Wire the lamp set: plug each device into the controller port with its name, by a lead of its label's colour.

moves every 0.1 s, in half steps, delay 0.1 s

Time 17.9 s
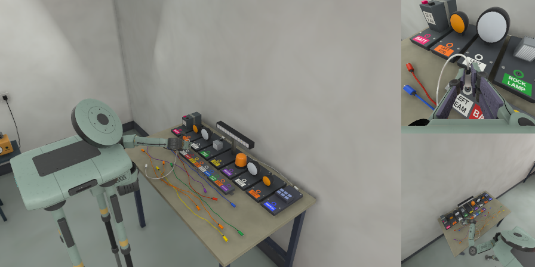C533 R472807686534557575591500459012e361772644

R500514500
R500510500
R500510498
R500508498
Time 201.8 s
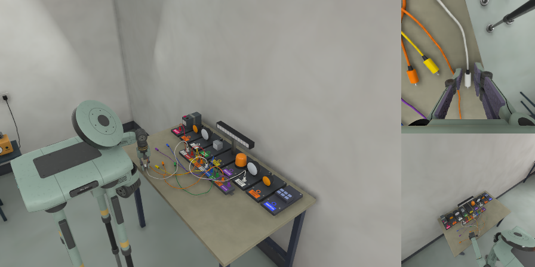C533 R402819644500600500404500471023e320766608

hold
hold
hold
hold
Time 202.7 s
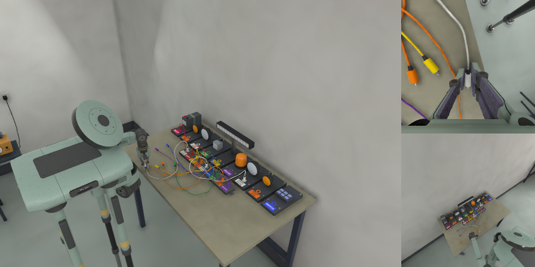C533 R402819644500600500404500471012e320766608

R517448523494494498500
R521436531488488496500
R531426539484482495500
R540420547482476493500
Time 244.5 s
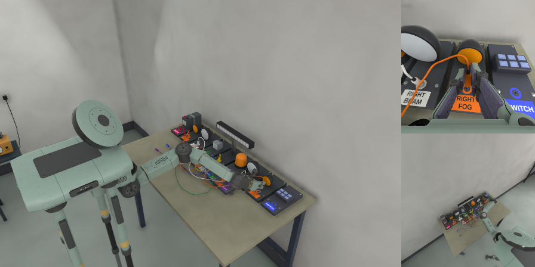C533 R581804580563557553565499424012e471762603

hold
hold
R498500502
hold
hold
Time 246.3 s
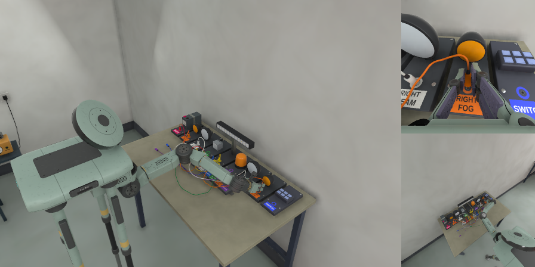C533 R581809581564555554565499424012e471765603

R482508487
R484510489
hold
R494510496
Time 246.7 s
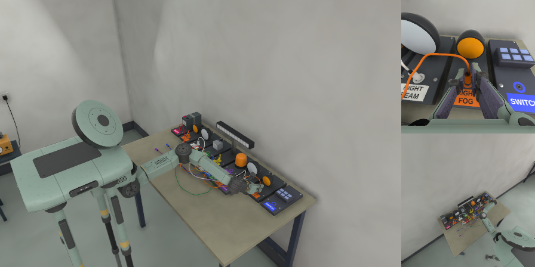C533 R578809578564556553565499424012e470764604

hold
R496510498
hold
hold
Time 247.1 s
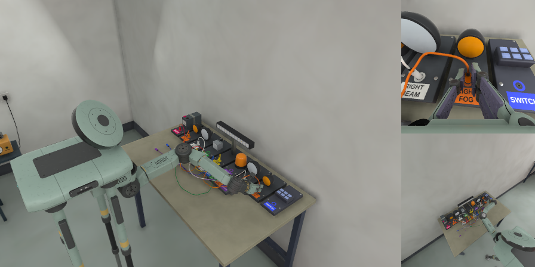C533 R578809578564556553565499424012e470764604

R498518500
R500526502
R500530502
R500526502
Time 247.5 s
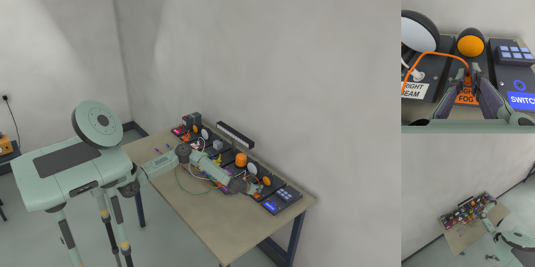C533 R578810578564556553565499424012e470765604

R500528502
hold
R500528502
hold
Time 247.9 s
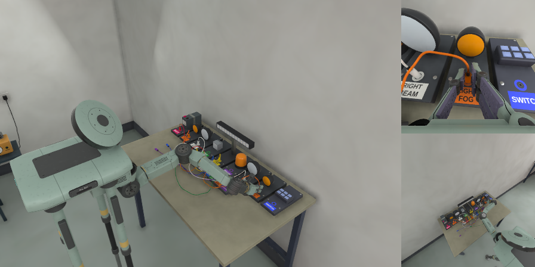C533 R578810578564555554565499424012e471765604

hold
R500518502
R500508502
R500502502
R500498502
R500496502
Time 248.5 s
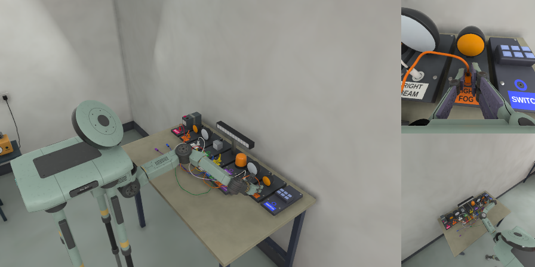C533 R578810578563557553565499424012e470765604

hold
hold
R498496500502500500512
hold
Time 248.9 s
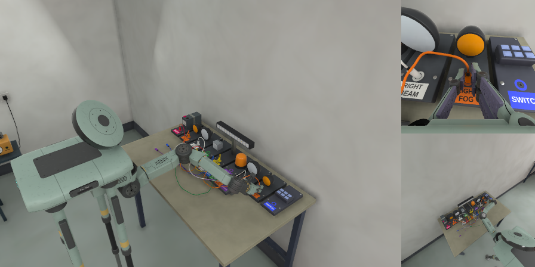C533 R578810578563557553565499424012e470764604

hold
hold
R502502500
hold
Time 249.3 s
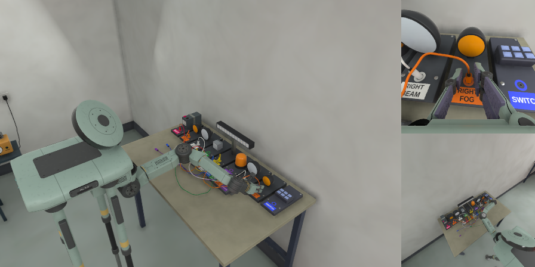C533 R578809579563557553565500424024e470764604

hold
hold
R488490490
R475476481
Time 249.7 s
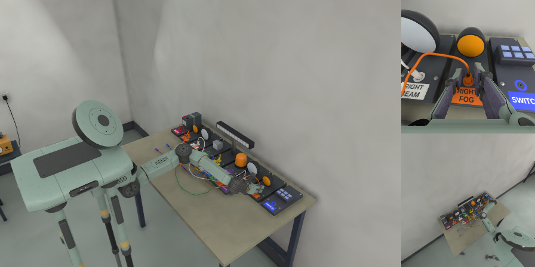C533 R578809578563557553565500424024e470764604

R467456473498504502500
R465444471496508504500
R459432477494518508500
R451434486492528510500
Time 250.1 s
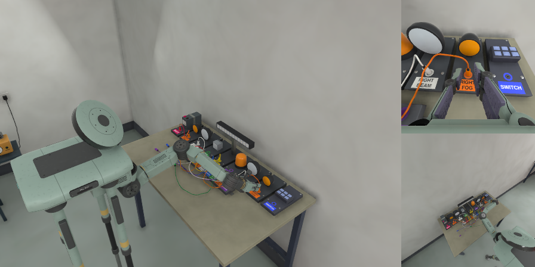C533 R570799572564559549561500421024e468759606

R442448508492534512500
R435466526492534514500
R429478540493534516500
R429488544495534516500
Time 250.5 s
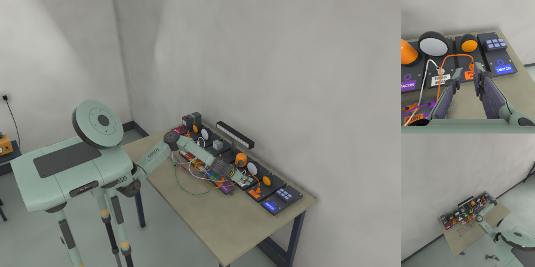C533 R559789574568566532543500409024e454752619

R430494548495536516500
R430498550497536516500
R430498552497536516500
R432500550497534516500
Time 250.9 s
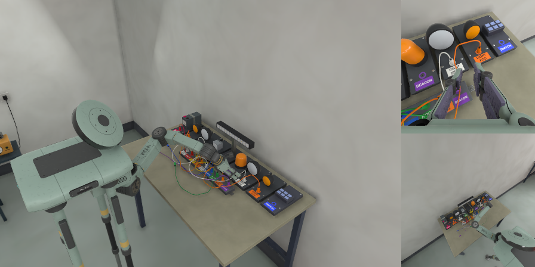C533 R541787585565576510514501401024e435755635

R432500552499534516500
R434500550501536516500
R432502550501536516500
R430502550503536518500
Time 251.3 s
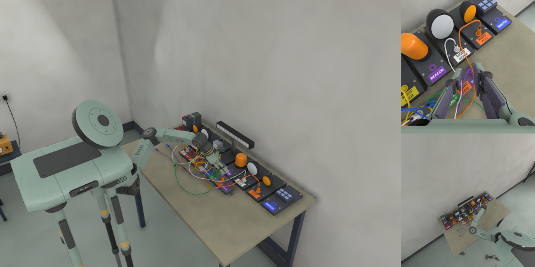C533 R527787596556582494488501401024e419760643

R430500550503534518500
R434500548503534516500
R434502550505534516500
R430502550507536516500
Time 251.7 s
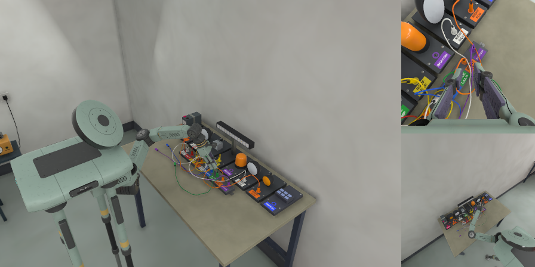C533 R512787607543589483463500407024e407765646

R432502548508534514500
R432502548508534514500
R430500550509536516500
R430500550510536514500
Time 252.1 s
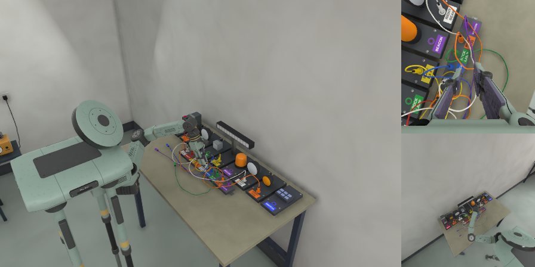C533 R499787616531593480443501418024e399767647

R432502546510534512500e458482497
R430502546510534512500e448454490
R430504548512534512500e448454488
R430508548512534512500e447462486
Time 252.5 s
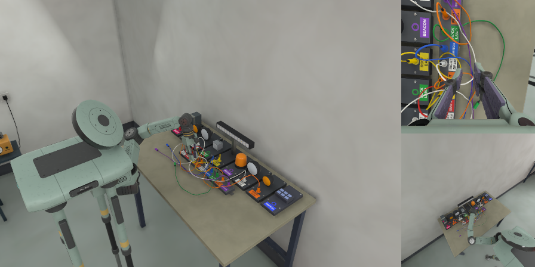C533 R481787628516597481421501438024e390763647

R430516546512534510500e449470486
R431522544514534508500e445474484
R433530542516534507500e445476482
R437538540516534507500e450498488
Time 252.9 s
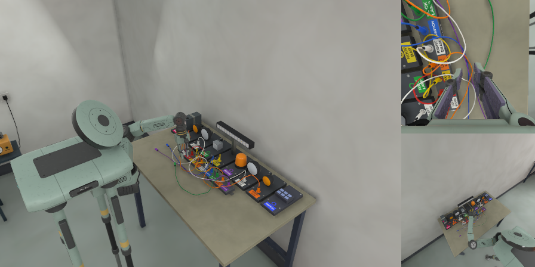C533 R466791638506599489408501460024e377756644

R443548536514532506500e454520494
R453552532512528504500e460528495
R465552523510522502500
R475548517506514502500
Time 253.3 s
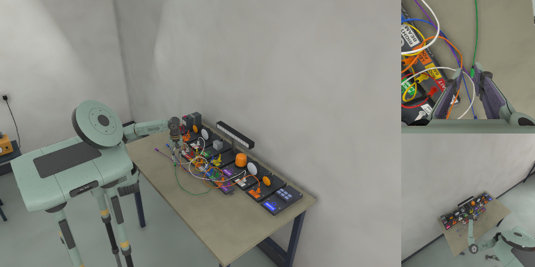C533 R455802645501600498402501482024e367759641

R482536513
R488522508
R494512502
hold
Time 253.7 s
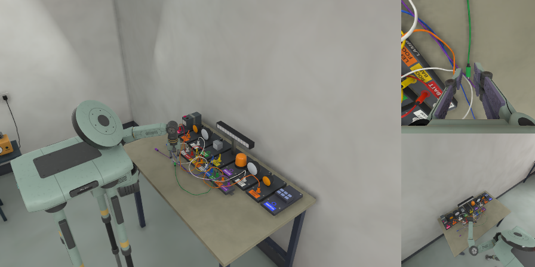C533 R451808648500600500401500487024e362764641

hold
R500498500
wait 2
R500500500500502500500
hold
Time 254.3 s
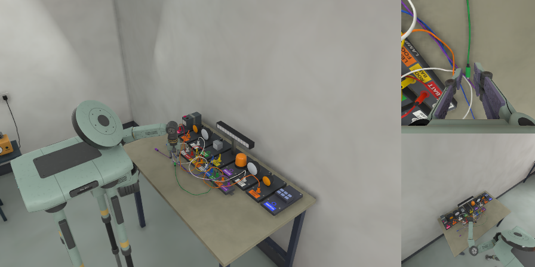C533 R451809647500600500401500486024e362764641

hold
R500510500
R500520502
R500530502
